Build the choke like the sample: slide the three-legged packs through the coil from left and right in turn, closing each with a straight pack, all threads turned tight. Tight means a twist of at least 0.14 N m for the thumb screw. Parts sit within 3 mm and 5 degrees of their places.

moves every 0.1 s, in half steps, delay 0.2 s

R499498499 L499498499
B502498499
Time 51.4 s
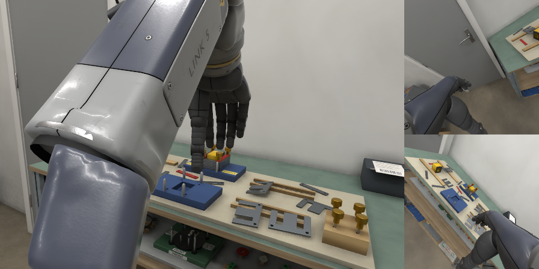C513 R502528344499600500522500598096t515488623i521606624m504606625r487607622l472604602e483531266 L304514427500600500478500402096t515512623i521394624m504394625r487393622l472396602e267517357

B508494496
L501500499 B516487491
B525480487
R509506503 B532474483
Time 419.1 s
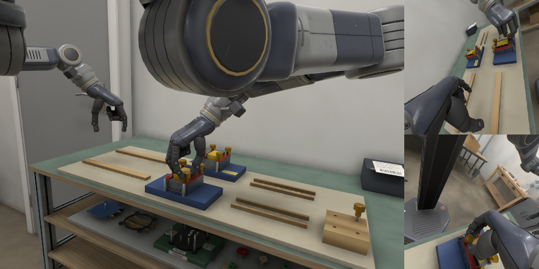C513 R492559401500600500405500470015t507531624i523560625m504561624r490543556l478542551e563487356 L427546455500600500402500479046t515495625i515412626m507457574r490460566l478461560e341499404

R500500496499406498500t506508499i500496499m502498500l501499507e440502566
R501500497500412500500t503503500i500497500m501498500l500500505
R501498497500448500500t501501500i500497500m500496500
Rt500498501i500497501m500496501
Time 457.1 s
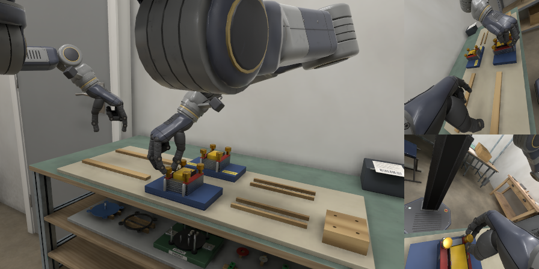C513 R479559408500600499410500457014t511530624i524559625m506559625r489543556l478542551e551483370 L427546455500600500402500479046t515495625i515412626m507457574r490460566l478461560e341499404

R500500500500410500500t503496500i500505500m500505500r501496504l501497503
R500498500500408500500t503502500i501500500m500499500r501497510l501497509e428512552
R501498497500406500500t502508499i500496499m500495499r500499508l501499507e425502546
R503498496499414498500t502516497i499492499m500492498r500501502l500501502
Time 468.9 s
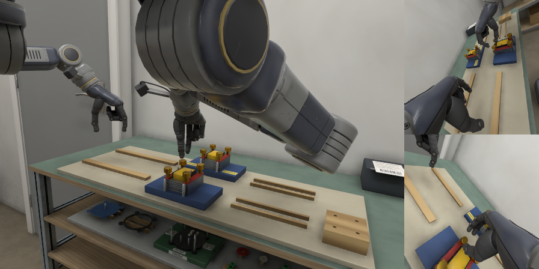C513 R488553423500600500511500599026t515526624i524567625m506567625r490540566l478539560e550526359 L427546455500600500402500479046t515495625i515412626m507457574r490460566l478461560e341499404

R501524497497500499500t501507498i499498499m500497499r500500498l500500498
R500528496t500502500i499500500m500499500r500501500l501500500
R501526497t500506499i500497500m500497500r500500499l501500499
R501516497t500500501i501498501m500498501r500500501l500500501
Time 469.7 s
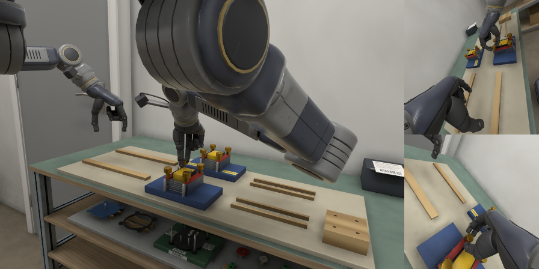C513 R488559423500600499511501599018t515530624i524564626m506562626r490540566l478539560e550529357 L427546455500600500402500479046t515495625i515412626m507457574r490460566l478461560e341499404

Ri500495500m500500499
R500498496500502500500t500507499i499497499m500497498l501500499
R500500496500504500500t501517496i498493497m500492496r500500497l501500498
R500500496500514500500t503527490i497487494m499487494l501500497
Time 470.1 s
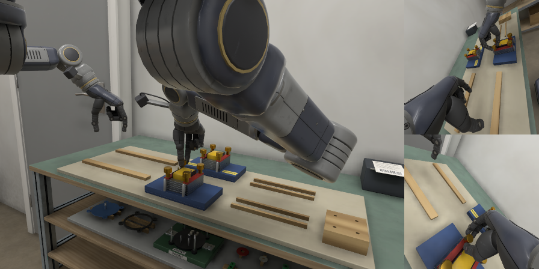C513 R488559423500600499511501599017t515528624i524559626m506560625r490540566l478539560e550529357 L427546455500600500402500479046t515495625i515412626m507457574r490460566l478461560e341499404

R500498496500526500500t503527489i498486494m499486493r500500497e485500519
R501498497500530500500t503521492i498488495m499488494r500500497l501500497
R501498497500530500500t503518494i498489496m500489495r500500497
R501498497502532499500t503518493i497490496r500500497l500500498
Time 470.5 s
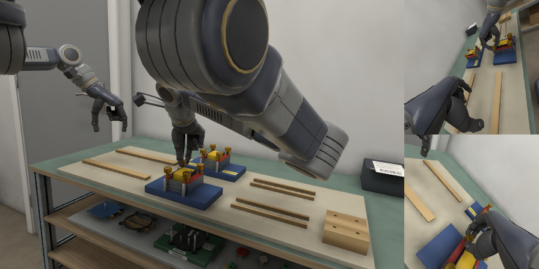C513 R488559423500600499525501597011t514533623i524558625m505559625r490540563l479539557e548529359 L427546455500600500402500479046t515495625i515412626m507457574r490460566l478461560e341499404

R501498497502532499500r500500497l500500498
R501498497500530500500
R503498496500530500500t505520492i498489495m500488494r500501498l500501498e477498521
R503498496500530500500t506524491i498487495m500486493
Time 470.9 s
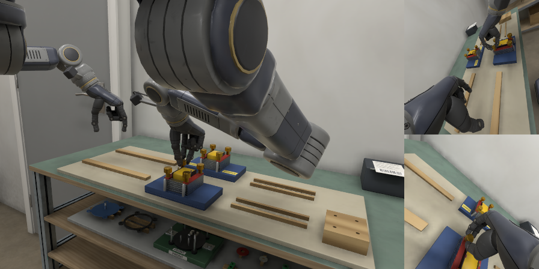C513 R487559423500600500547500588011t513532623i523558625m506559625r490540559l479539554e542531364 L427546455500600500402500479046t515495625i515412626m507457574r490460566l478461560e341499404

R501498497500530500500t506527489i497486494m499485492
R501498497500530500500t506528488i497486494m499484492r499501499l500501499
R500498496500530500500e477494521
R500498496500530500500t507528488r500501499l500501499e494464531
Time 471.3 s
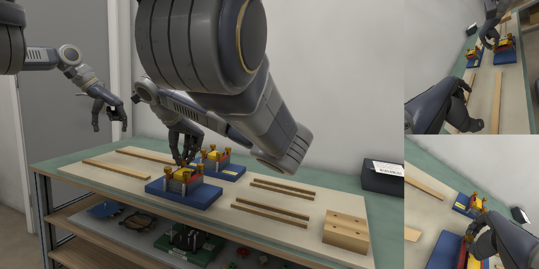C513 R487559423500600499566500575011t513533623i523558625m505559625r490541557l479540552e537531368 L427546455500600500402500479046t515495625i515412626m507457574r490460566l478461560e341499404

R500498496500530500500e503434539
R501498497500532500500e503426539
R501498497500532500500t508528488m498483491r499501499e494434535
R500498496500530500500e491440530
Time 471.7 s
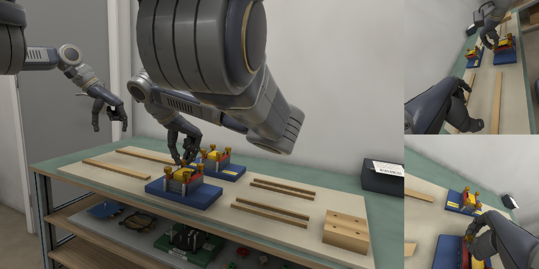C513 R488559423500600500582500557011t513533623i524557625m507559625r490542556l478541551e535524374 L427546455500600500402500479046t515495625i515412626m507457574r490460566l478461560e341499404

R501498497500528500500e490450523
R501498497501518502500
hold
hold
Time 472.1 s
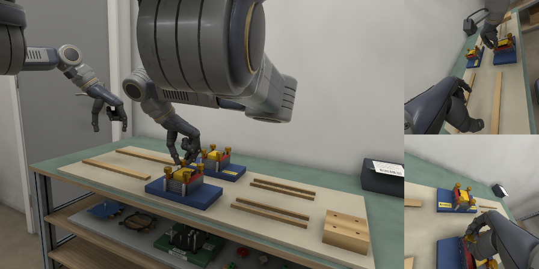C513 R488559423500600500592500538011t513533623i524557625m507559625r489542556l478541551e533511381 L427546455500600500402500479046t515495625i515412626m507457574r490460566l478461560e341499404

Rt507522492i497490496m498487494e499490503
Rt503508498i499496499m499495498e498482505
Rt500499500i500501500m501501500e498482505
R500498496500494500500t500498500i500502500m501502500e506472503
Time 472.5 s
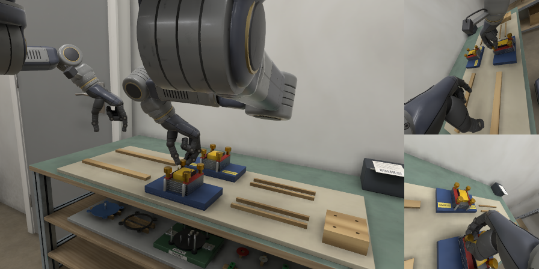C513 R488559423500600500593500538011t513533623i524558625m506559625r489542556l478541551e533509381 L427546455500600500402500479046t515495625i515412626m507457574r490460566l478461560e341499404

R499498498500460500500t500497500i500503500m501503500e528434497
R501498497498424501500t500496500i500503500m500503500e551422480
R502500495498410501500t501496501i500505500m500504500r500500503l500500503
R502500495500408500500t503499501i499501500m499500500r501498510l501498509
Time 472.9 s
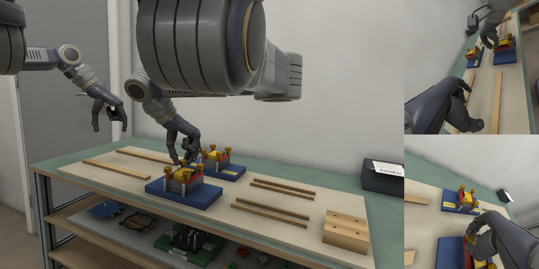C513 R487559423500600500583500556017t512530623i524561625m507563625r489542556l478541551e536501382 L427546455500600500402500479046t515495625i515412626m507457574r490460566l478461560e341499404

R501498497501408502500t503505500i499498500m499496499l501498507
R502498499501414502500t502504500m499496500r500499506l501498505e566482436
R502496499503446501500t500505500i500496500m500495500
Ri500495500m500495500l500500501
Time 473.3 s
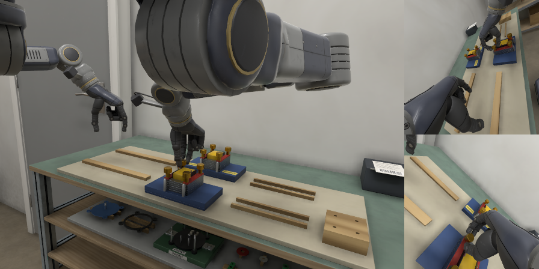C513 R488559423500600499526501596018t515530624i523562625m506563625r490540565l479539558e551493371 L427546455500600500402500479046t515495625i515412626m507457574r490460566l478461560e341499404

R499498498500500500500t500501500i500501500m500500499
Rt501511497i499495498m499495497r500500499l500500499
Rt502524491i498489495m499489494r500500497l501500497
R501498497501504502500t504532485i497483493m499484492
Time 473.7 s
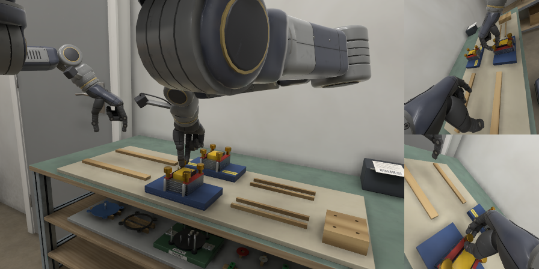C513 R488559423501600499511501599015t515531624i524561626m506561625r490540566l479539560e556491366 L427546455500600500402500479046t515495625i515412626m507457574r490460566l478461560e341499404

R501498497501516502500t504530486r500500497l501501497
R500498500500526500500m500484493r500500497
R500498500500530500500l500500498
R501498497500532500500i498485494r500500497l500500498e476506524
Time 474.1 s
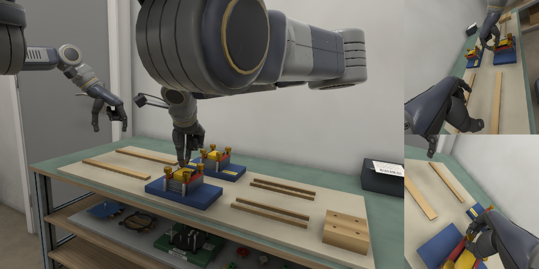C513 R488559423500600499519501598010t514534623i523559625m505560625r490540562l479540556e555492367 L427546455500600500402500479046t515495625i515412626m507457574r490460566l478461560e341499404

R501498497500532500500
R501498497500530500500t507530486m497483491r500501497l500501498
R501498497500530500500
R501498497500532500500t510530486i496488495r500501498l500501498e475502522
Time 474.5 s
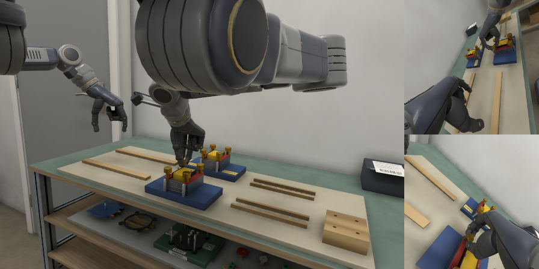C513 R487559423500600499542501591010t512534623i525557624m508560625r490540559l479540554e550494372 L427546455500600500402500479046t515495625i515412626m507457574r490460566l478461560e341499404

R504498498500532500500
R504496498499530498500t512529487i496486495m502485493r500501499l500501499
R504498498499530498500
R504498498500532500500
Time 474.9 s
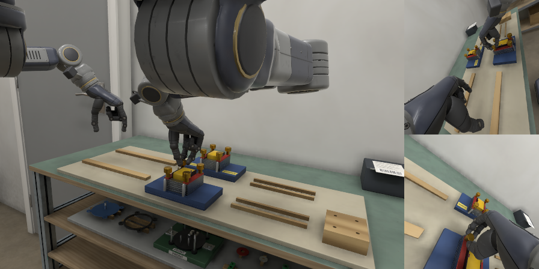C513 R487559423499600499562501579009t511535623i524559625m503559624r490541557l478541552e545496376 L427546455500600500402500479046t515495625i515412626m507457574r490460566l478461560e341499404

R503498496500532500500i497485493r499501499
R501498497500530500500e476502515
R501498497500530500500t512530486e473490517
R501498497500532500500e471484518
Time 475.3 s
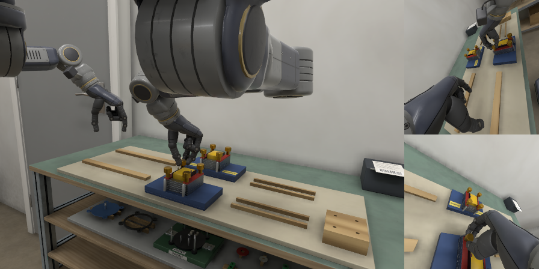C513 R487559423500600499578501562010t511534623i524558625m506559625r490542556l478542551e540498380 L427546455500600500402500479046t515495625i515412626m507457574r490460566l478461560e341499404

R501498497500532500500e471478518
R501498497500528500500t513530486m499484492e478474514
R501498497500518500500
Rt514530486
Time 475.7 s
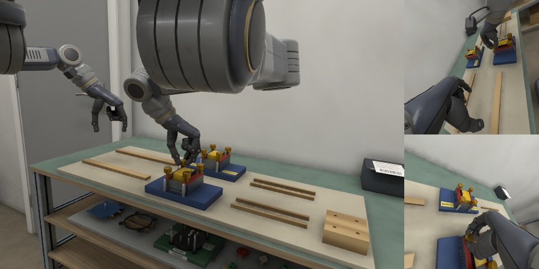C513 R487559423500600500591500542009t511534623i524558625m506559625r490543556l478542551e534495383 L427546455500600500402500479046t515495625i515412626m507457574r490460566l478461560e341499404

hold
Rt515531486
Rt512523491i497489496m500488494
R503498496500500500500t504508498i499496499m500496498e498490501
Rt500499500i500501500m500501500e497486504
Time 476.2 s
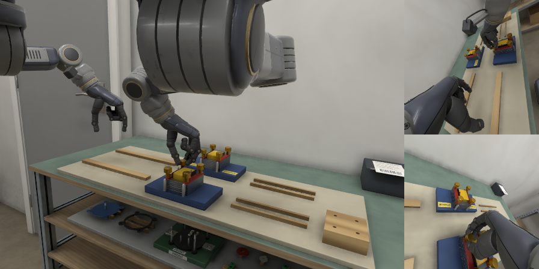C513 R487559423500600500593500538009t511534623i524558625m506559625r490543556l478542551e532493384 L427546455500600500402500479046t515495625i515412626m507457574r490460566l478461560e341499404

Rt500498500i500502500m500502500e496484502
R501498497500494500500t501498500i500503500m500503500
R501498497500462500500t501497500i500503500m500504500e523476488
R501500497500426500500t503495500i499505500m500504500r500500503l501498502
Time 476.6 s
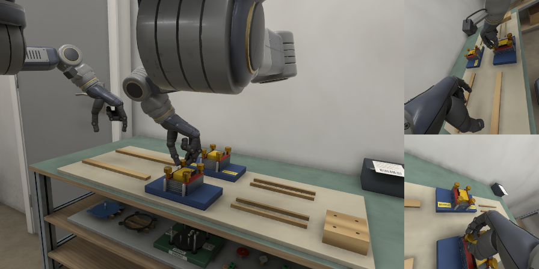C513 R488559423500600500593500538014t510532624i525560625m506561625r490543556l478542551e532491384 L427546455500600500402500479046t515495625i515412626m507457574r490460566l478461560e341499404

R501498497500410500500t503496500r500499504l500499503
R500498496501406502500t504500501i499500500m501500500r500498509l501498508
R501498497501406502500t503508499i499496499m500496499l501499506
R501498497500414500500t501502500i500498500m500497500l501499504e563480440
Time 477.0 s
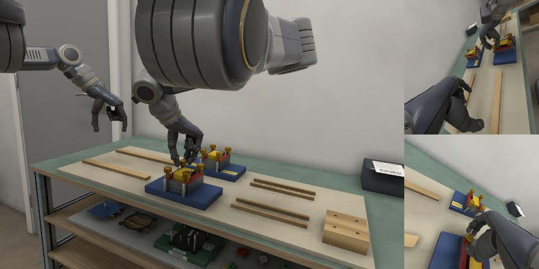C513 R488559423501600499565500576023t513527624i524565625m506566625r490542559l478540553e541486379 L427546455500600500402500479046t515495625i515412626m507457574r490460566l478461560e341498404

R501498497500448500500t500504500i500497500m500496500
Rt500497501m500496501
R499500498i500496500m500496500
R499500498t500506498i499498499m500497498
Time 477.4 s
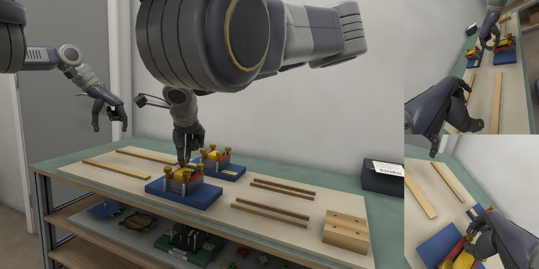C513 R488559423501600499512500599017t515531624i524563625m506562625r490540566l479539559e553482368 L427546455500600500402500479046t515495625i515412626m507457574r490460566l478461560e341499404

Rt502520493i499492497m499492495r500500498l500501498
R500500496501504502500t503531487i498487495m499487493r500500497l501500497
R501498497501514502500t503527489m499488494l501500497
R499498498500526500500t502519493i498491497m500490496r500500497l501501497
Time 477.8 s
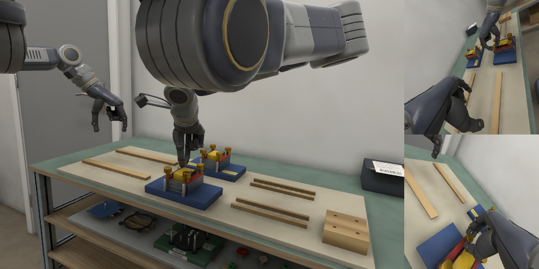C513 R488559423500600499512501599013t515532623i523560625m506560624r490540565l479539559e554482367 L427546455500600500402500479046t515495625i515412626m507457574r490460566l478461560e341499404

R500498500500532500500r500500497l500500498e476502524
R502498499500532500500l500500498
R501498497500530500500t504520493r500501497l500500498
R501498497500530500500t506523491i498490496m499488494l500501498
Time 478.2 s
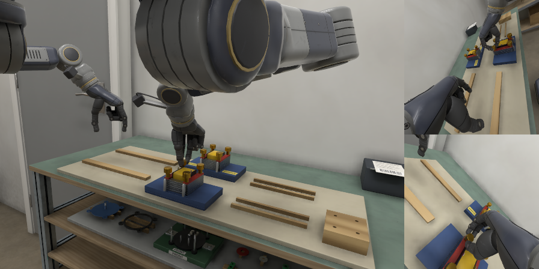C513 R488559423500600500528501596011t514533623i524559624m506560625r490540561l479540555e551484371 L427546455500600500402500479046t515495625i515412626m507457574r490460566l478461560e341499404

R501498497500530500500t507526489i498489495m499486493r500501497l500501498
R503498496499532498500t509529487i498487495m499484492l500501498e473504521
R503498496499532498500r500501498
R503496496502530499500l500501499
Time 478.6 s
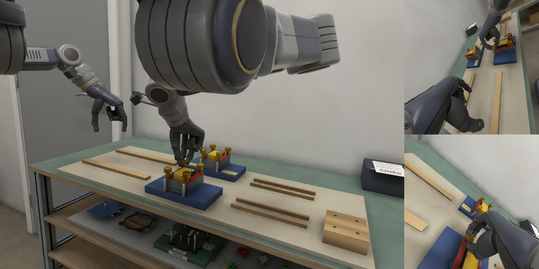C513 R487559423499600500549501587010t511534623i524558624m506560625r490541558l478540553e546486375 L427546455500600500402500479046t515495625i515412626m507457574r490460566l478461560e341499404

R502498499500530500500t511528488i496488495r500501499
R504498498500532500500
R503498496500532500500t514528488r500501500
R503498496500532500500e474506516
